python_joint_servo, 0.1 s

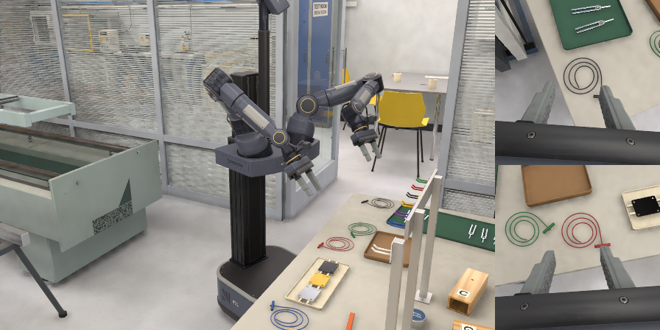R joints 49 36 40 107 97 -15 35, 565 -307 982, 63 14 -76, 22 -98 0, 53. L joints 46 57 70 125 62 -63 79, 500 150 984, 63 -8 -77, -12 -99 0, 53. Torso joints 582. Base. Camera 1594 -1492 1634, -72 61 -34, 65 76 -2
right.servo_j([0.851, 0.628, 0.698, 1.868, 1.692, -0.257, 0.603])
right.gripper.move(0.053)
left.servo_j([0.796, 1.003, 1.224, 2.185, 1.074, -1.091, 1.377])
left.gripper.move(0.053)
torso.move(0.582)
base.move(0.000, 0.000, 0.000)

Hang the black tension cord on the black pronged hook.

right.servo_j([0.872, 0.743, 0.649, 1.791, 1.639, -0.209, 0.548])
left.servo_j([0.705, 1.126, 1.111, 2.195, 0.922, -1.156, 1.501])
torso.move(0.580)
